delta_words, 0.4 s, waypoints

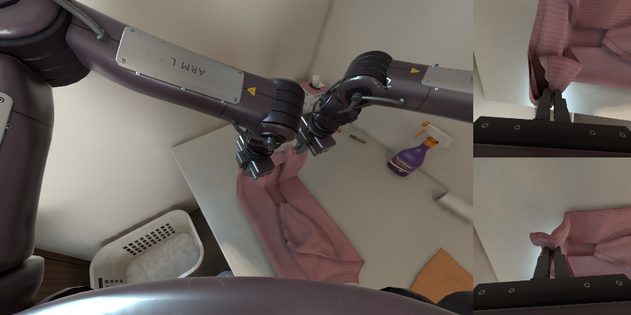R 202 438 377, -11 97 24, 40 26 -88, 6. L 34 436 301, -11 97 23, 41 26 -88, 5. Base. Head 0 52. Camera 631, 0 79 62, 100 0 0

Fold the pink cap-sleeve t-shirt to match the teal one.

R left 31 away 28 ccw 2 open 1 L left 28 away 24 ccw 2 open 2 B478487484 E500500
